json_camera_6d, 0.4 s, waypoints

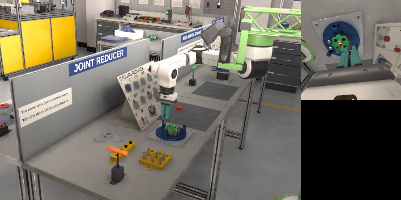R 75 77 1522, -4 93 36, -90 -19 39, 10. Base. Camera 1570, 4 -93 -36
{"arm": {"position": [0.075, 0.077, 1.522], "rotation": [-0.433, 0.313, -0.845, -0.900, -0.192, 0.391], "gripper": 0.010}, "base": [0.000, 0.000, 0.000]}

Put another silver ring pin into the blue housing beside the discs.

{"arm": {"position": [0.075, 0.085, 1.526], "rotation": [-0.434, 0.313, -0.845, -0.900, -0.192, 0.391], "gripper": 0.000}, "base": [0.000, 0.000, 0.000]}
